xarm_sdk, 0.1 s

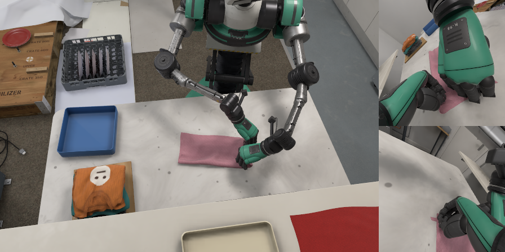R 581 75 13, 1 0 -100, 46 89 0, 0, tips 16 50 118, 21 56 123, 4 57 123, -12 59 122, -28 61 109. L 685 71 16, 0 0 -100, -14 99 0, 0, tips 14 -45 122, 17 -56 126, 3 -51 124, -13 -47 122, -27 -50 109. Base. Camera 1223 -118 1093, -53 -4 -85, -11 99 2
right.set_servo_cartesian([580.9, 75.4, 12.8, 179.9, 0.5, 152.9])
right.set_gripper_position(0)
right.move_thumb(15.6, 49.7, 118.1)
right.move_index(21.2, 56.1, 122.6)
right.move_middle(4.1, 57.4, 122.9)
right.move_ring(-12.2, 59.0, 121.8)
right.move_little(-27.6, 61.0, 109.0)
left.set_servo_cartesian([684.8, 70.7, 16.1, 179.8, 0.2, -172.1])
left.set_gripper_position(0)
left.move_thumb(14.0, -45.2, 122.1)
left.move_index(16.7, -56.2, 125.9)
left.move_middle(3.1, -51.3, 124.1)
left.move_ring(-12.7, -47.5, 121.8)
left.move_little(-27.3, -49.5, 109.4)
base.move(0.0, 0.0, 0.0)

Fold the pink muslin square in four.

right.set_servo_cartesian([581.4, 76.4, 7.9, 180.3, 0.4, 152.9])
right.set_gripper_position(4)
right.move_thumb(18.1, 61.1, 112.7)
right.move_index(20.1, 47.1, 119.7)
right.move_middle(4.1, 54.2, 122.4)
right.move_ring(-12.2, 57.5, 121.8)
right.move_little(-27.6, 59.5, 109.0)
left.set_servo_cartesian([685.2, 70.7, 15.0, 179.8, 0.1, -172.2])
left.move_thumb(18.9, -70.2, 109.0)
left.move_index(19.4, -36.9, 117.6)
left.move_middle(4.9, -45.7, 120.7)
left.move_ring(-12.7, -47.9, 121.8)
